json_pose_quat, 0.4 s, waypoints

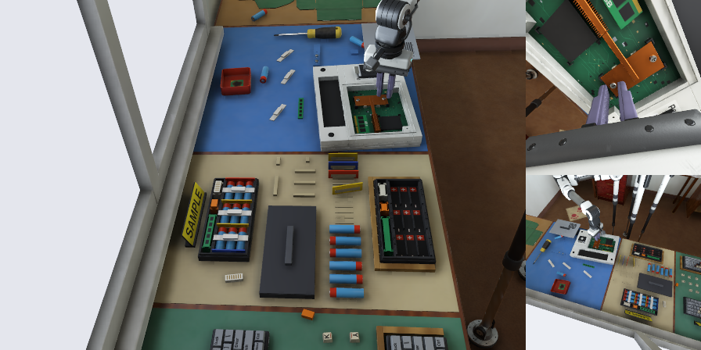R 546 227 812, 1 0 -100, 93 37 1, 15. Base. Camera -135 1232 1679, 56 -46 -69, -69 -72 -8
{"arm": {"position": [0.546, 0.227, 0.812], "rotation": [0.002, 0.559, 0.829, 0.004], "gripper": 0.015}, "base": [0.000, 0.000, 0.000]}

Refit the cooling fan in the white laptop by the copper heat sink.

{"arm": {"position": [0.556, 0.220, 0.827], "rotation": [0.001, 0.454, 0.891, 0.004], "gripper": 0.055}}
